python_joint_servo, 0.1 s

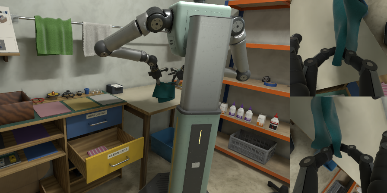R joints 7 35 -65 132 21 -72 51, 392 -16 958, 56 30 -78, 82 -7 56, 0, tips 0 -11 144, 23 88 140, 0 7 145, -23 88 141. L joints 27 60 -69 135 -25 -49 101, 392 98 956, 48 -40 -78, -83 7 -55, 1, tips 0 10 144, 23 -77 145, 0 -8 146, -23 -87 141. Torso joints 870. Base. Camera -1039 490 1286, 94 -19 -29, -18 -98 6
right.servo_j([0.120, 0.605, -1.133, 2.299, 0.366, -1.254, 0.886])
right.gripper.move(0.000)
right.move_thumb(0.000, -0.011, 0.144)
right.move_index(0.023, 0.088, 0.140)
right.move_middle(0.000, 0.007, 0.145)
right.move_ring(-0.023, 0.088, 0.141)
left.servo_j([0.468, 1.039, -1.211, 2.359, -0.441, -0.860, 1.757])
left.gripper.move(0.001)
left.move_thumb(0.000, 0.010, 0.144)
left.move_index(0.023, -0.077, 0.145)
left.move_middle(0.000, -0.008, 0.146)
left.move_ring(-0.023, -0.087, 0.141)
torso.move(0.870)
base.move(0.000, 0.000, 0.000)

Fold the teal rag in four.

right.servo_j([0.239, 0.578, -1.287, 2.270, 0.511, -1.289, 0.881])
right.move_thumb(0.000, -0.005, 0.141)
right.move_index(0.023, 0.088, 0.141)
right.move_middle(0.000, -0.004, 0.140)
right.move_ring(-0.023, 0.089, 0.140)
left.servo_j([0.468, 1.090, -1.199, 2.354, -0.444, -0.800, 1.743])
left.gripper.move(0.000)
left.move_thumb(0.000, 0.004, 0.141)
left.move_middle(0.000, 0.005, 0.140)
left.move_ring(-0.023, -0.088, 0.140)
